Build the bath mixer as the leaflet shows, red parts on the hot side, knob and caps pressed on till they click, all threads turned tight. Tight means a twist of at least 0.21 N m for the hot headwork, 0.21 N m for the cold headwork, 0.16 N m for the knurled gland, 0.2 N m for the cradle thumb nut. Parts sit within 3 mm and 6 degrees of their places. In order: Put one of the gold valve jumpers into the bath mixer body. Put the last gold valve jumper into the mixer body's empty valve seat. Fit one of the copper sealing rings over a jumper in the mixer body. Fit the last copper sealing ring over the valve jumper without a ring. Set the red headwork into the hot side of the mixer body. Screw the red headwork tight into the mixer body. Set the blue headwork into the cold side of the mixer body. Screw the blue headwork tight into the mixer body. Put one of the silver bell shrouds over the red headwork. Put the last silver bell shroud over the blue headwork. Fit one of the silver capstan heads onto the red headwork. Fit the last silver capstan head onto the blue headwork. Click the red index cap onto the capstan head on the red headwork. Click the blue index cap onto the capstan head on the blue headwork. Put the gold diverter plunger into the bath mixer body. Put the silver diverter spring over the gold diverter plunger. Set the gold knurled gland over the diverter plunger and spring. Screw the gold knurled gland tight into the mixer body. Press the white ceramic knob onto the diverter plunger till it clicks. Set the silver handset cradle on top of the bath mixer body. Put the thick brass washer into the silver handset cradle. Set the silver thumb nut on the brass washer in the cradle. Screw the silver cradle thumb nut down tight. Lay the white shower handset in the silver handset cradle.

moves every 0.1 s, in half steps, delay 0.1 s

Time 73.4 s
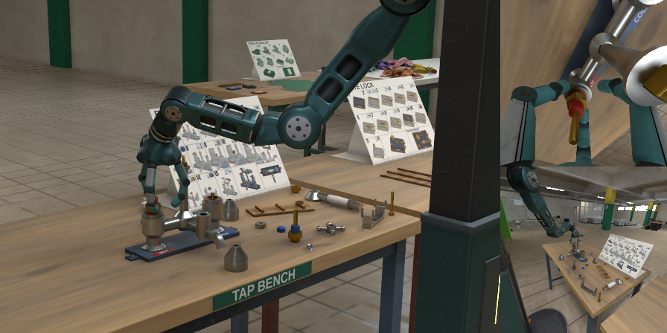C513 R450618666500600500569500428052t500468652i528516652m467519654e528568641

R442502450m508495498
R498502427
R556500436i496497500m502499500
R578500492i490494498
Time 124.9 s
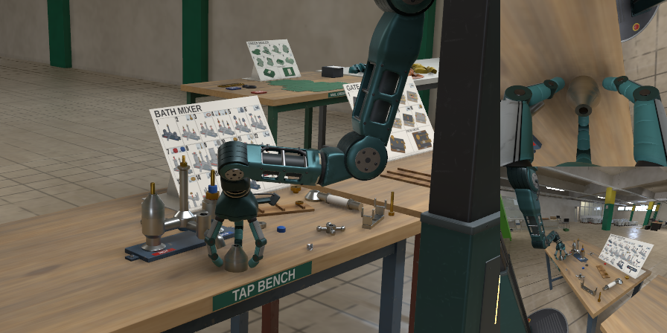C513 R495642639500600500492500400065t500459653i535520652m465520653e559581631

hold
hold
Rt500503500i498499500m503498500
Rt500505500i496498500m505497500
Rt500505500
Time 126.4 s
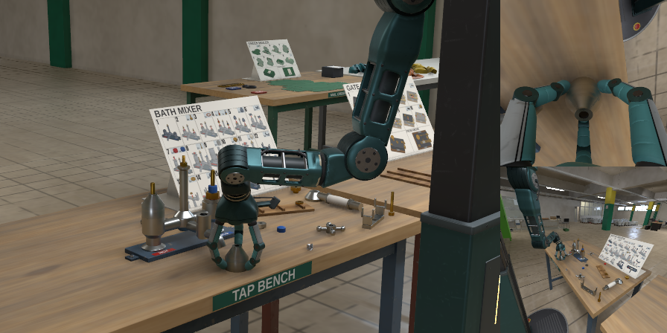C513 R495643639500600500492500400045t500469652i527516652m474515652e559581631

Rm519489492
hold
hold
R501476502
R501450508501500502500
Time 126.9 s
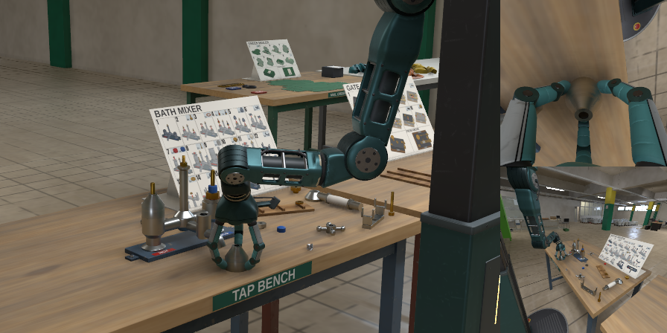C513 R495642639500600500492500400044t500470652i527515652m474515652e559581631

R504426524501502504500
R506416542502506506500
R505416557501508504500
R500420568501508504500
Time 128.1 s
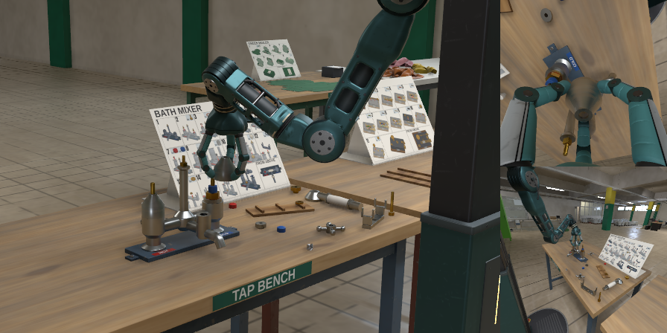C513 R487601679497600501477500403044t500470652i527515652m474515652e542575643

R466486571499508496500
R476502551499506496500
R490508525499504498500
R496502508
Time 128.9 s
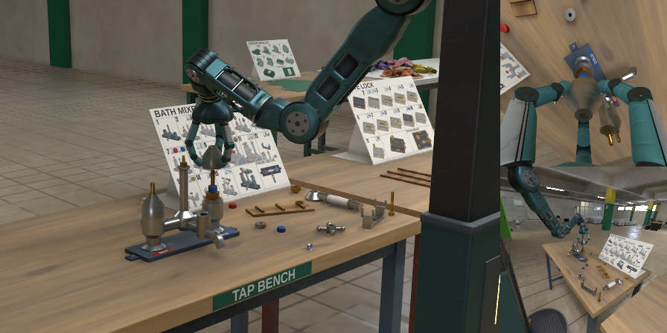C513 R480599693500600499472500404044t500470652i527515652m474515652e531568653

R500502500503500501500
R502504499503500503500
R501506497
R500508500
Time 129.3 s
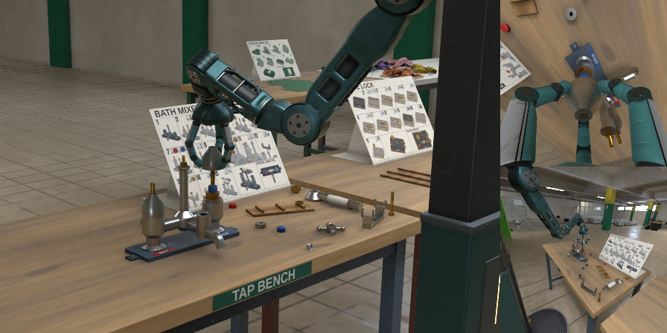C513 R480600693499600501472500404044t500470652i527515652m474515652e532568652

R500510500
R500512500
R500520500
R500530500
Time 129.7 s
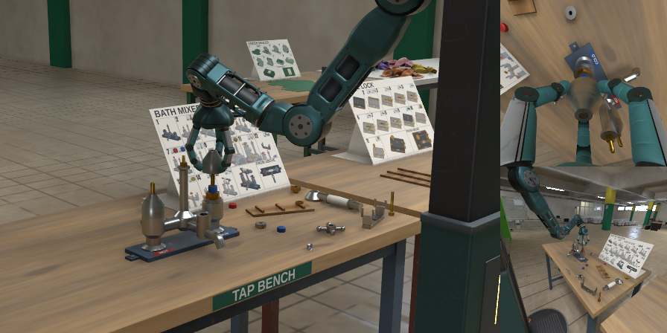C513 R480603693499600501472501404044t500470652i527515652m474515652e533569652

R502540499
R502548499
R500552500
R498550501
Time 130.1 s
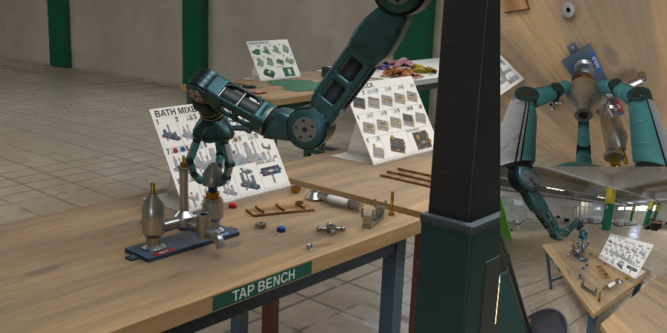C513 R480612693499600501472500404044t500470652i527515652m474515652e535570651

R500544500i483490493m518488492
R502538499
R502522499m518488492
Rm518488492
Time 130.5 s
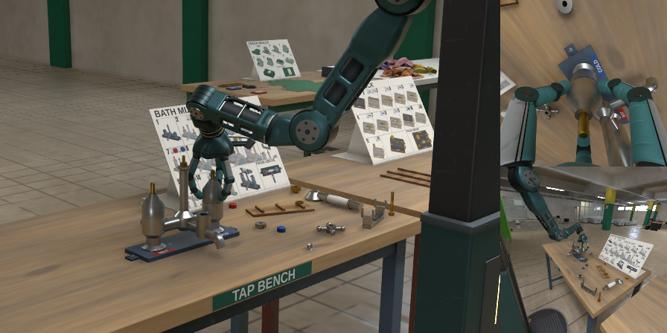C513 R480621693499600501472500404044t500470652i527515652m474515652e536571650

Rm518488492
Rm518488492
Rt500511496i487492495m514491495
Rt500504499i496497499m505497499
Rt500499500i501500500m499500500
Rt500499500i501501500
Rt500498500i502501500m499501500
Rt500498500i502501500m498501500
Rt500494500i505503500m494503500
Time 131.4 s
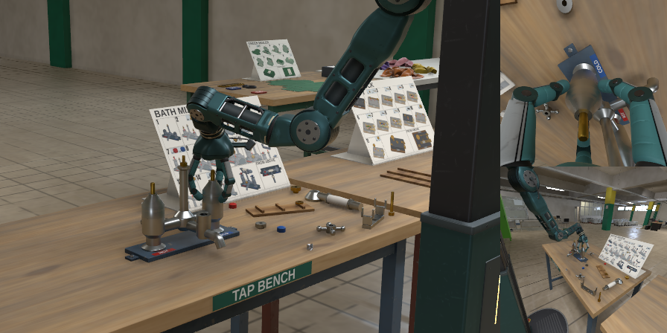C513 R480621693499600501472500404049t500467653i529517652m472516653e536571650

Rt500493500i506503500m493504500
hold
hold
hold
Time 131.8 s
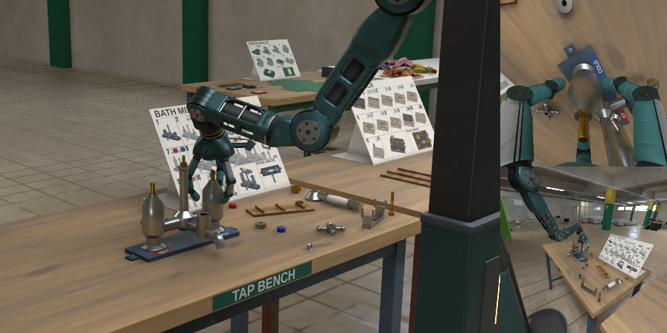C513 R480621693499600501472500404063t500460653i534520652m465520653e536571650

hold
R498494501
R500472500
R500448500
R502436499
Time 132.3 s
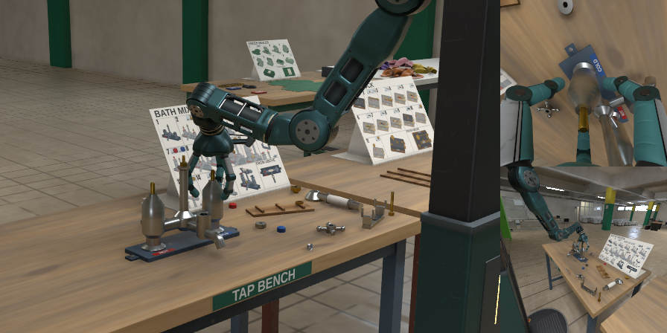C513 R480617693499600501472501404064t500460653i535520652m465520653e536571650

R508438493501500502500
R531462479499498503500
R558490467498496501500
R584516473498494501500
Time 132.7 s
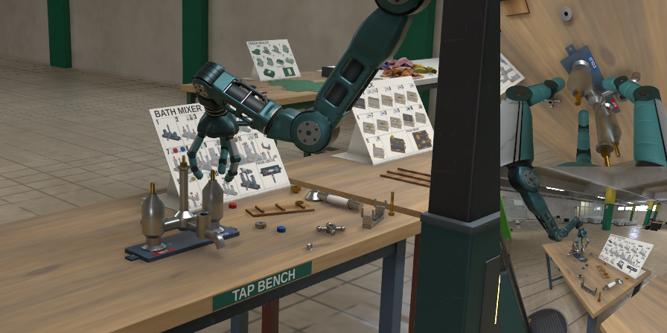C513 R484607690497600501473500404064t500460653i535520652m465520653e537572650

R595530488498494501500
R600540507497496499500
R598544521
R597546528499498498500
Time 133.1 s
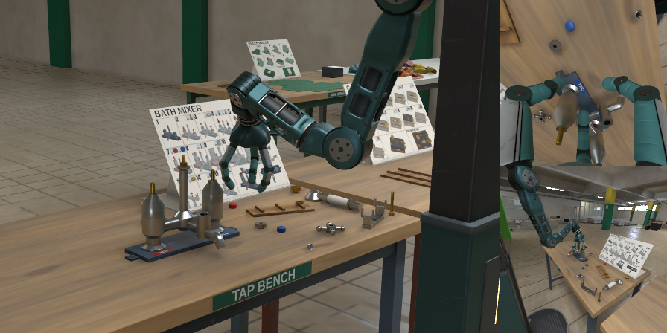C513 R504613689497600500476499403064t500460653i535520652m465520653e554579644

R595546528
R596544526501498497500
R599542522501498497500
R601540522501498497500
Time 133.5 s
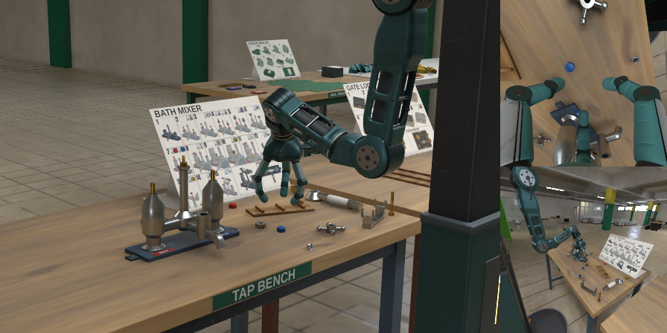C513 R524623695498600499478499403064t500460653i535520652m465520653e569583639

R600540520501498497500
R598542519501498497500
R595544517501498497500
R582540516
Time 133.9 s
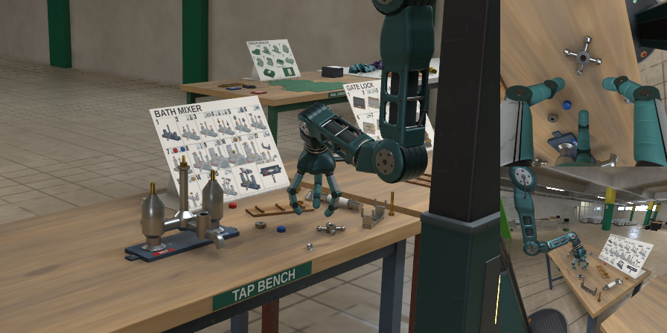C513 R545631699499600499479499402064t500460653i535520652m465520653e579583630

R563532512502498499500
R535518504
R513506502
R500500500501500497500
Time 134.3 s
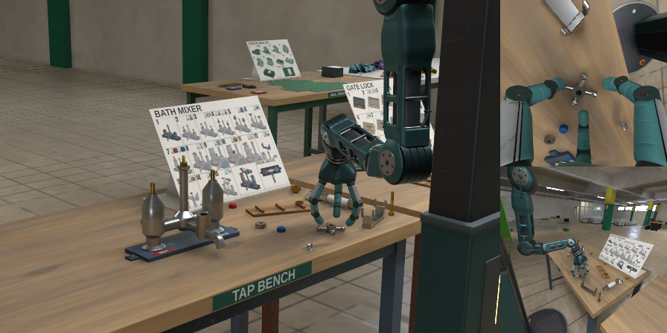C513 R557637701499600499480499402064t500460653i535520652m465520653e580583624

hold
hold
R500502500t500503500i498499501m503498500
R500506500500502500500t500509500i493496501m508495500
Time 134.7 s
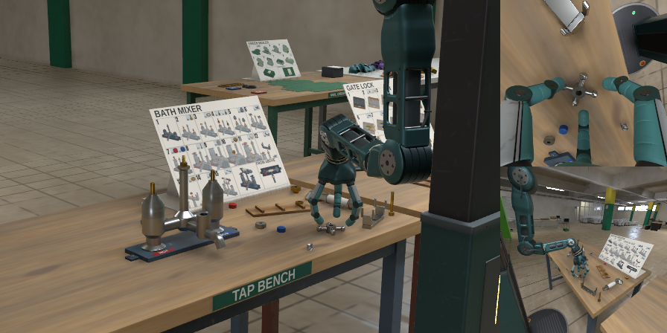C513 R556637701500600500480500402064t500460653i535520652m465520653e581583624

R499506498t500503500i499499500m502499499
R499506498500502500500t500510497i487493496m513493496
R499506496500502500500t500502500i497498500m503499500
R499506496500502500500t500504500i496498500m503498500
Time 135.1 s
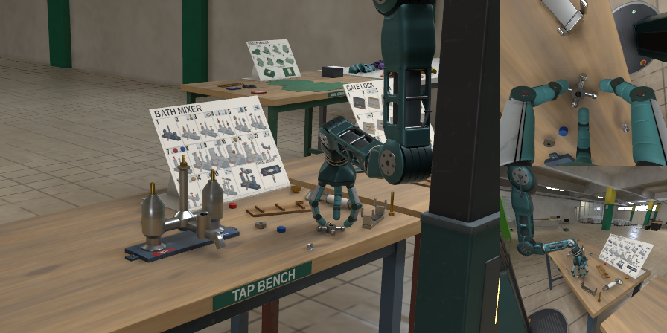C513 R556638701500600500479500402047t500468651i527516651m473516651e581583624

R499512498t500500501
R500518500t500513495i483490493m517490493
R500522500t500501500i499499500m501499500
R500520500t500508498i490494497m510494497
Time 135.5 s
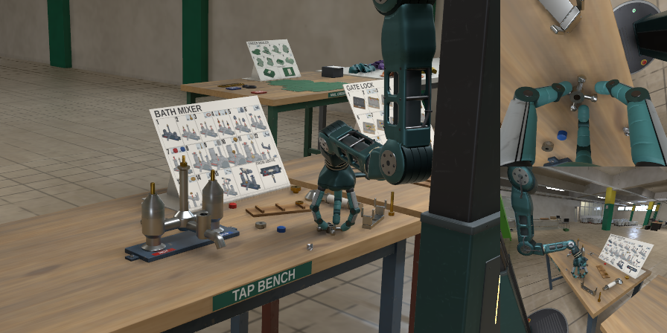C513 R556641700500600500478500402031t500475650i520511650m480511650e581583624

R500514500t500494503i507504504m492505504
Ri505503502
hold
Rm497502501
